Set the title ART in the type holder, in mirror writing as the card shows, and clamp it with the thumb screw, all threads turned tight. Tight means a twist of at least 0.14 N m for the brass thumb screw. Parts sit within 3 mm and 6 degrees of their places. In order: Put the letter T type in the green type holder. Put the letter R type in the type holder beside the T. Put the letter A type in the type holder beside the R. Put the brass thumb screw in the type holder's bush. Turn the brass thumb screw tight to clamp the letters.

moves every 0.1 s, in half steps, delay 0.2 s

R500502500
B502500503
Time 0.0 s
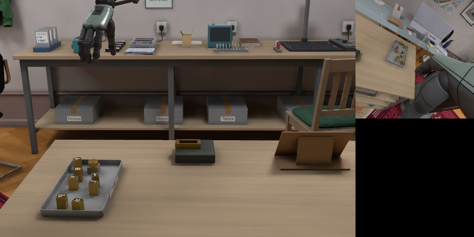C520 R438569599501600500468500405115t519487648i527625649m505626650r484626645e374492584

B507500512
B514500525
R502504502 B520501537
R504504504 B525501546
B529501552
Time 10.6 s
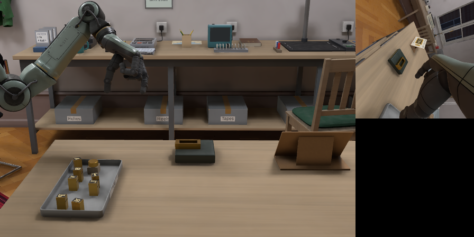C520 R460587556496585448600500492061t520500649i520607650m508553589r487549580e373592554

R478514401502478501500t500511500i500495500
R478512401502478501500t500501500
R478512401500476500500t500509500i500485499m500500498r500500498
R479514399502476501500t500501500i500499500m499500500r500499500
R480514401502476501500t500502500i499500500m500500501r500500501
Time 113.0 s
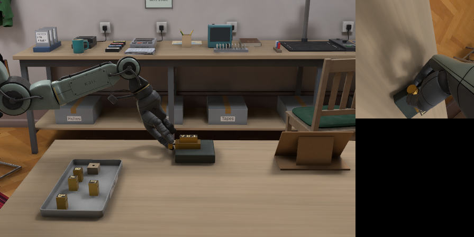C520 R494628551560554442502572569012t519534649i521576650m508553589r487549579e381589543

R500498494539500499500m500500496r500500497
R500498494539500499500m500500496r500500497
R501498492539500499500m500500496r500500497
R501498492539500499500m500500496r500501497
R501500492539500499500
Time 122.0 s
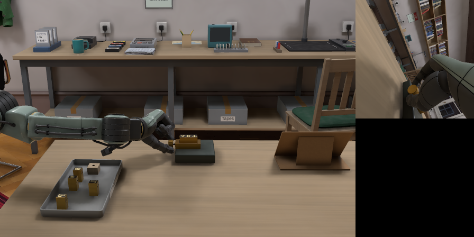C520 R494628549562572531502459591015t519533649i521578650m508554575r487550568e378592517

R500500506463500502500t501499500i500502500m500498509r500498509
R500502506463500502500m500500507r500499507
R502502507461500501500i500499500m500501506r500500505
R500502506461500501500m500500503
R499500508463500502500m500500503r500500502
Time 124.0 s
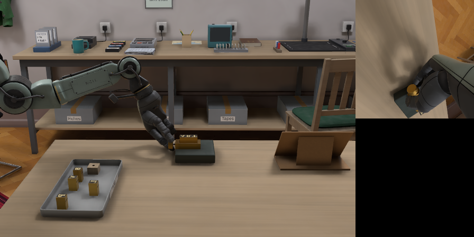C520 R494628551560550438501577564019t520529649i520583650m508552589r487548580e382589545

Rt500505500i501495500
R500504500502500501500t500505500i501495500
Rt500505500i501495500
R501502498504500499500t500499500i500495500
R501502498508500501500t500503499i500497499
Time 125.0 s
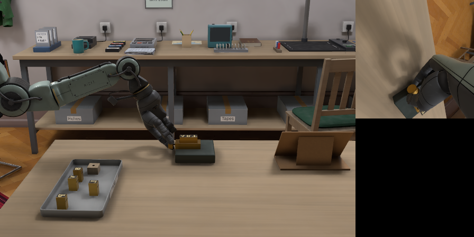C520 R494628550561558446502567574010t519535648i521576650m508552586r487549577e381589542

R500498494539500499500m500500496r500500497
R500500494539500499500m500500496r500501497
R500500494539500499500m500500496r500501497
R498500493539500499500
R500500494539498499500m500501497r500501497
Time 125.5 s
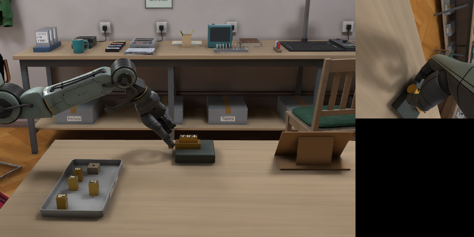C520 R494627550561573470502536593010t519535648i522576650m508552580r487549572e379592533

R500502494539498499500
R498502493539500499500
R498502493539500499500m500501499r500502498
R500504494539500499500
R500504494539500499500
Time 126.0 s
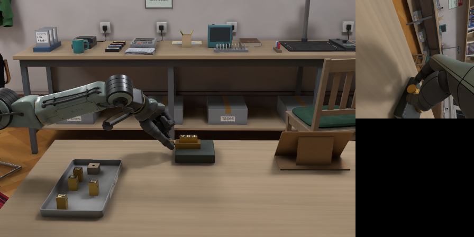C520 R494627549562579499502500600010t519535648i522576650m508553576r487550568e378593525

R500504494539500499500
R500504494539498499500
R500506494539498499500
R500506494539500499500
R499506496539500499500
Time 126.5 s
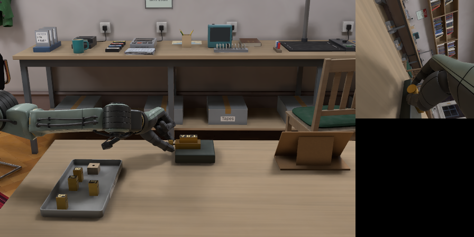C520 R494627549562573528502464593011t519535648i522576650m508554576r487552567e377593519

R499508496539500499500
R499508496536500500500
R499506497522500499500
R500504500t504517496
hold
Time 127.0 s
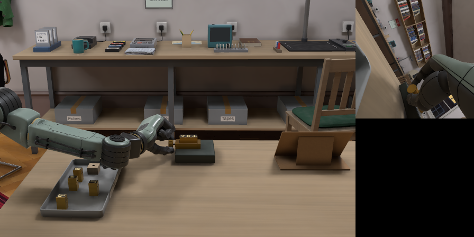C520 R494628548563559551502434575011t519536648i522577650m508554576r487552567e381589514

hold
Rt502509498i501491498
R499502502496498501500t499500500i500499500
R501502504482498502500t500499500i500501500
R500500506470500502500
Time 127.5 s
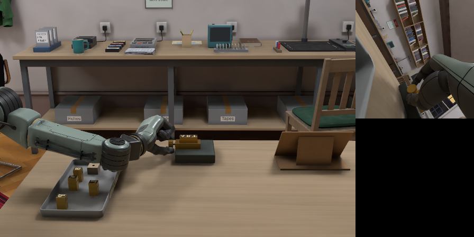C520 R494628548563559551502434575011t520535649i522577650m508554576r487552567e382589513

R501498504464502500500t500500499i500501500
R501498504462500499500t500499500
R502498507461500501500t500496500i500504500
R502498505463500502500t500496500
R500500506463500502500t500498500m500500501r500499501
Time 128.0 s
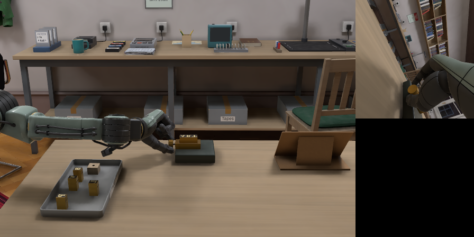C520 R494628549562572531502459591015t519533649i521579650m508554576r487552567e378592517

R500500506461500501500i499501500m500499506r500498506
R499500508461500501500m500500507
R500502506464500500500m500500507r500499506
R502502507464500500500m500499506r500499506
R502502507461500501500r500499506
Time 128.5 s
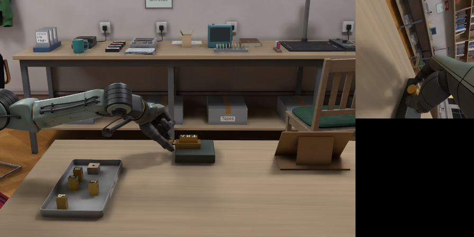C520 R494627549562579503502494600019t519530649i521582650m508554582r487550572e377593523

R500502506461500501500i499500500m499499504r500499504
R499504508463500502500m499500503r500499502
R499504508463500502500
R502502507461500501500
R502504507461500501500
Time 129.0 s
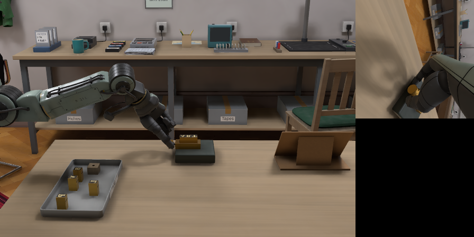C520 R494628550561574473502533594019t519530649i520583650m508552589r487548579e379592532

R500504506461502501500
R498506506463502502500
R500506506463500502500
R500506506461500501500
R501506504464500500500
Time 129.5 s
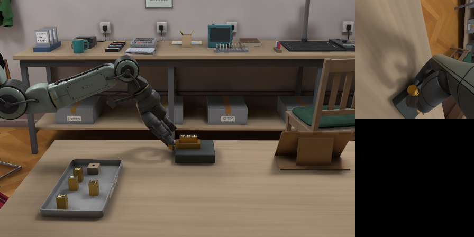C520 R494628550560562450502562579019t519530649i520583650m508552589r487548579e381590539

R499506504479500499500
R499502502494500500500
hold
hold
Rt500502500i500496500
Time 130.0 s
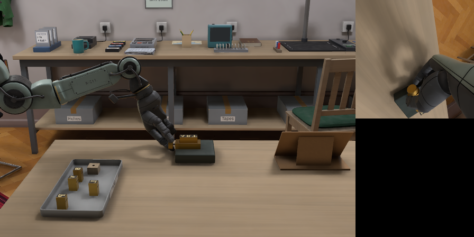C520 R494628551560550438502577564019t519530649i520583650m508552589r487548579e382589545

R500504500502500501500t500505500i501493500
Ri501493500
R500502500502500501500t500504500i501493500
R500502500504500499500i500495499
R501500498507500498500t501509498i501489497m500500498r500500498
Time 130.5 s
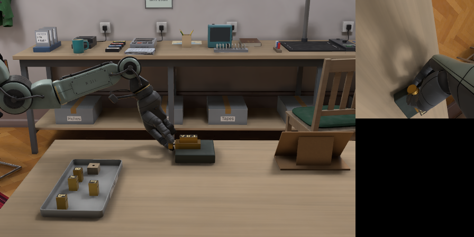C520 R494628551560552439501576565012t519533649i521577651m508552589r487548579e382588545

R501500496513500498500t502516495i503483494m500500496r500500496
R501498496522500499500t502518495i503482494
R499498496530500500500m500500496r500500496
R500498494534500500500m500500496r500500497
R500498494537498498500r500500497
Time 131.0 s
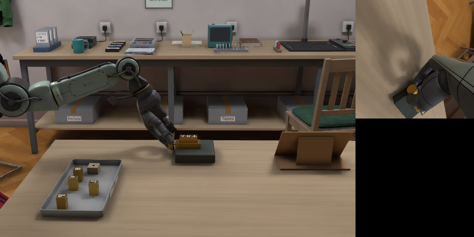C520 R494628550560559446502567575010t519535648i521576650m508553586r487548576e381589542

R500498494539498499500m500500496r500501497
R500498494540500500500
R501500492540500500500m500500496r500501497
R501500492539500499500
R501500492539500499500m500501497r500501498
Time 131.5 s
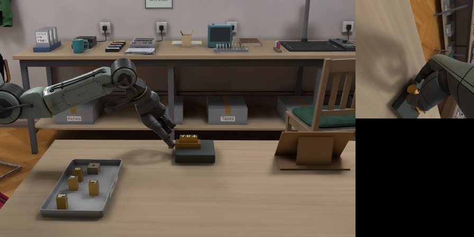C520 R494627550561574471502536593010t519535648i521575650m508553580r487549571e379592533

R501502492539500499500
R501502492539500499500r500502499
R501502492539500499500
R501504492539500499500
R499504491539500499500
